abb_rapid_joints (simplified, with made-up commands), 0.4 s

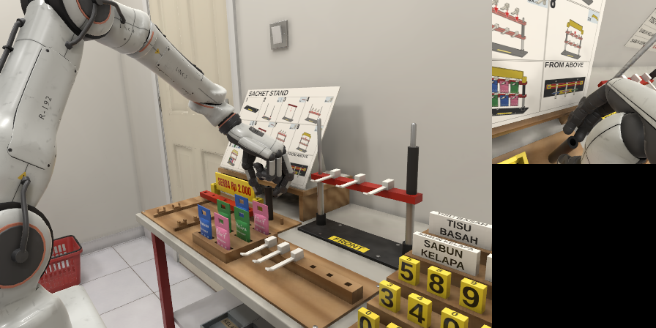R joints -29 25 93 -62 67 86, 677 206 91, 8 6 -99, 64 -77 0, 31, tips 21 40 177, 34 93 178, 9 92 178, -14 57 94, -30 55 85. Torso joints 382. Base. Camera 89 -515 376, 57 79 -22, 80 -60 -7
MoveAbsJ [-29.2,25.2,93.1,-61.8,66.7,86.1], v10, fine, tool0;
g_MoveTo 31.0;
Set_thumb [21.3,40.2,176.6];
Set_index [34.0,92.5,178.2];
Set_middle [8.5,92.5,178.3];
Set_ring [-13.9,57.1,93.9];
Set_little [-30.0,55.1,84.8];
Set_torso [381.7];
Set_base [0.0,0.0,0.0];

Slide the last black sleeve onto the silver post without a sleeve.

g_MoveTo 15.7;
Set_thumb [21.4,47.2,176.6];
Set_index [34.0,83.2,178.2];
Set_middle [8.5,83.0,178.3];
Set_little [-29.6,55.0,84.9];
